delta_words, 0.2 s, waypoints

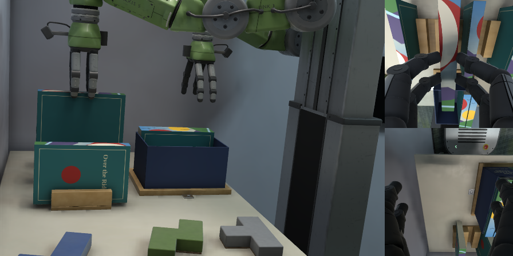R 30 168 1370, 0 100 0, 32 0 -95, 126, tips 18 -74 147, 18 74 147, -18 74 147, -18 -74 147. L -233 146 1066, 0 100 0, -28 0 96, 17, tips 18 16 146, 18 -17 146, -18 -17 147, -18 16 146. Camera 372, 2 19 98, 100 -9 0

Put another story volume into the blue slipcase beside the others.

R right 0 L right 15 up 39 away 8 tipaway 0 close 15t500474486i500538478m500540476r500463478
